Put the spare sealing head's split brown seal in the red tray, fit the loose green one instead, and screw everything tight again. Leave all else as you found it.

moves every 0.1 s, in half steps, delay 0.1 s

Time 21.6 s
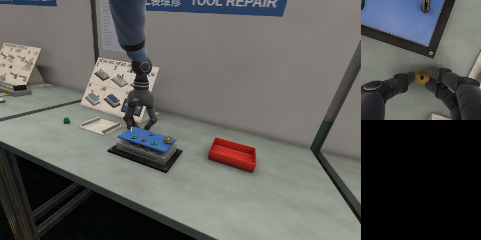C522 R467583417500600500401500510019t500478676i515521678m485519677e475443319

Rt500502499i500498499m500498499
R498498499t500499500i500501500m500501500
Rt500498500i500502500m500502500
Rt500497500i500503500m500503500
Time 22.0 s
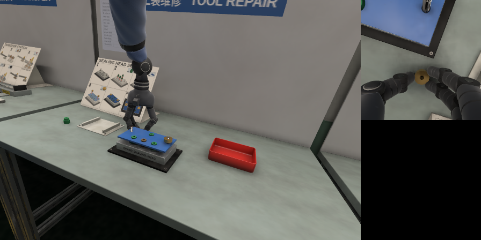C522 R467583417500600500401500510022t500476676i515522678m485520678e475443319

Rt500496500i500504500m500504500
Rt500492500i500508500m500510500
Rt500494500
Ri500505500
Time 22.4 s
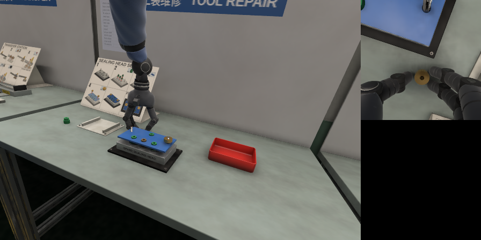C522 R467583417500600500401500510034t500471676i515527678m485526678e475443319

hold
R497494498
R497480498
R499462497
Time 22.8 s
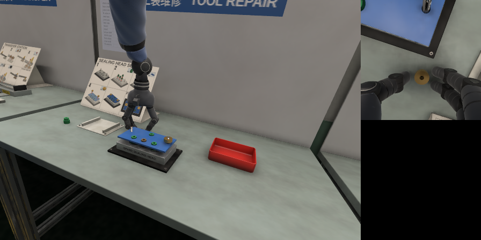C522 R467583417500600500401500510040t500468676i515531678m485531678e475443319

R502438492500494500500e484474481
R510422483500484500500e480464467
R527424463500468500500
R543436444500454500500
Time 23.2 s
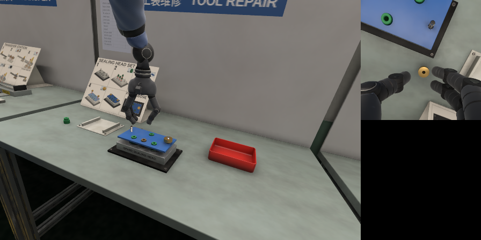C522 R469569414500600501400500501040t500468676i515531678m485531678e472437313

R552458433498442499500
R559476426498434499500
R561490422498432499500
R561496422498432499500
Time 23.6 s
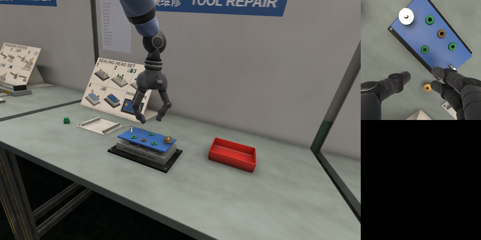C522 R482561399499600501410500456040t500468676i515531678m485531678e470432297

R560498424498432499500e484484457
R559498426499434497500
R551500435499442497500
R537506450498456499500
